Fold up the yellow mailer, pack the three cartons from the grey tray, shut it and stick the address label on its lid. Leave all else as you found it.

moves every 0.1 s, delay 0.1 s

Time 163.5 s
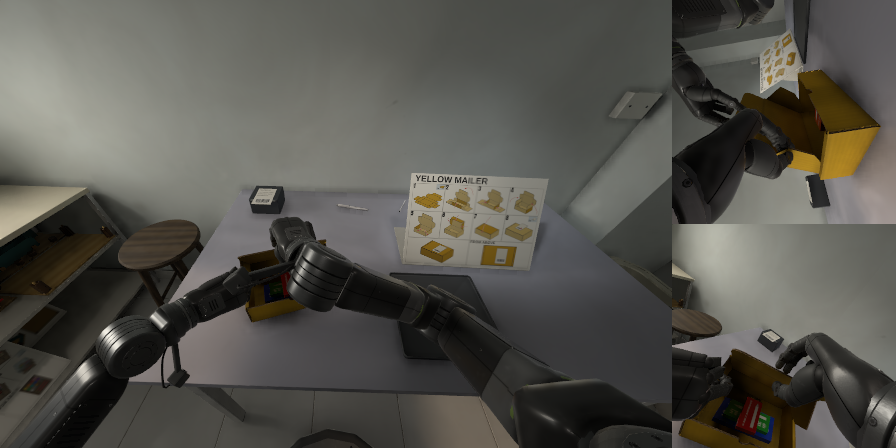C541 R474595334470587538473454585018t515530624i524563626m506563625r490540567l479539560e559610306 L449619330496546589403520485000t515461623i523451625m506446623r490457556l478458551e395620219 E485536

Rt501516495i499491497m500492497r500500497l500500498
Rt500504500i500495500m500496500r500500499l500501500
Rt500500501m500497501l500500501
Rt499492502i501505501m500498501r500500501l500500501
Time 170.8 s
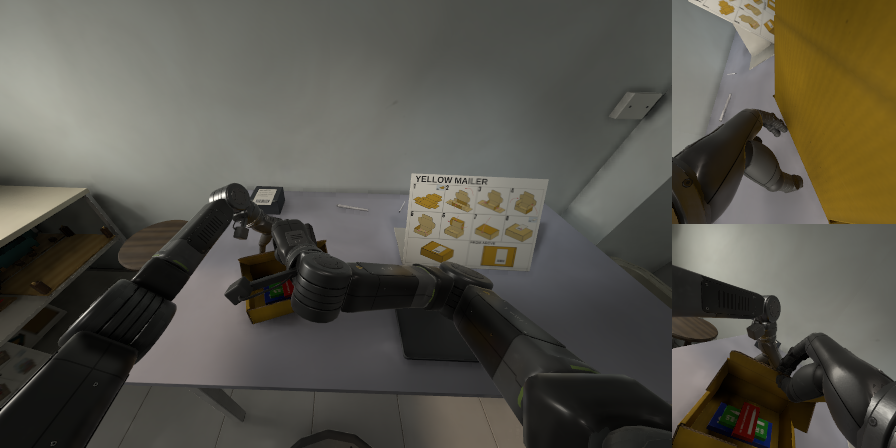C541 R474595334468583545475446580000t514542622i521553624m506554624r490543555l478542551e565599312 L461633366492600497406491466073t515497625i524410626m507409625r490459566l479461560e428585287 E485536

R500502496518499506500i498484492
R499502496518500506500
R499502496518499505500i495483491m499488494
R499502496518499505500i491482490
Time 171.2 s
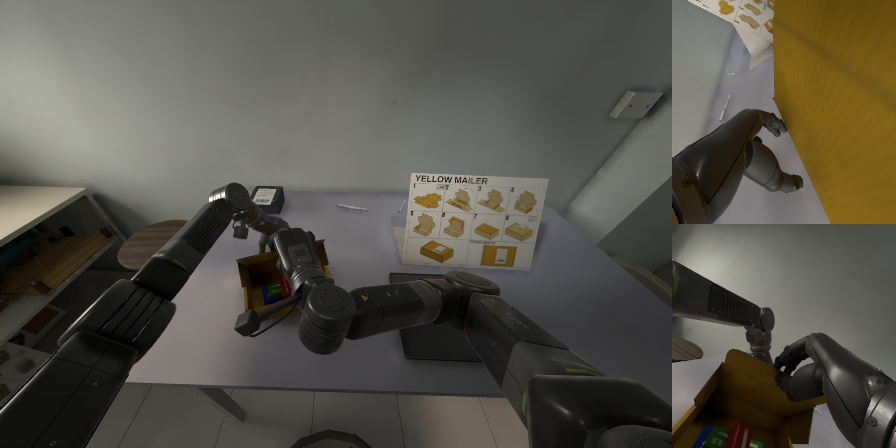C541 R474595333462568562479428566000t517542622i528553624m506554624r490543555l478542551e570603309 L461633366492600497406491466073t515497625i524410626m507409625r490459566l479461560e428585287 E485536

R500504495518499506500
R500507494519500506500e510511489
R501509493520500506500e510510489 Li500499499
R502511492520500506500t502526486i494481490m500487493e508510490
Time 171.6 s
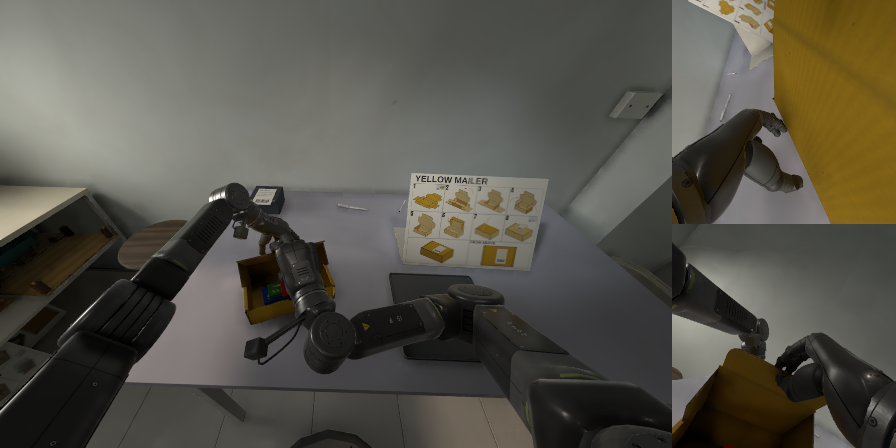C541 R474597333457549576485413547000t516543622i525554624m505554624r490543555l478542551e574608306 L461633366492600497406491466073t515497625i523410626m507409625r490459566l479461560e428585287 E485536

R501512493518499505500
R501511496515499504500
R500511498514500504500t503525487i496481490m502484490 Li501499500
R500512499513500504500 L500499499
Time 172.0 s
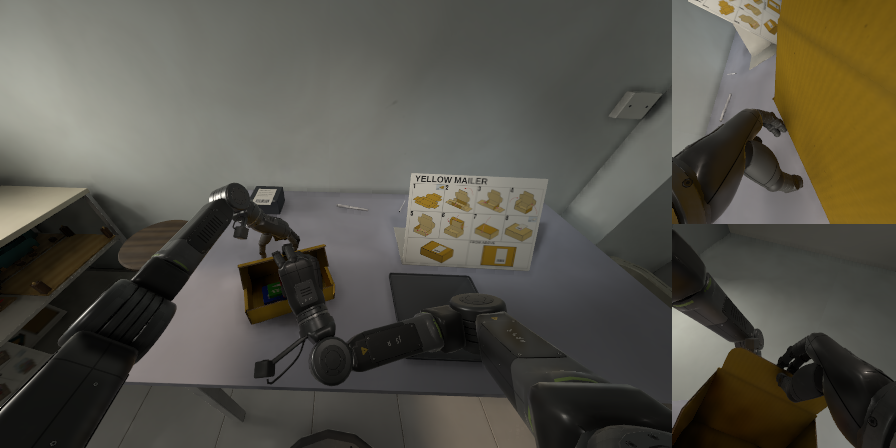C541 R474599331454528584491404527000t515544621i523555625m503554624r490543555l478542551e576611303 L461633367492600497406491466073t515497625i523409625m507409625r490459566l479461560e428585288 E485536

R500515499513500504500t502524488
R500519500512500504500t502523488m501485491
R499522502511501503500 Li502501501
R499523505509501502500t501521489i497478489m501483490
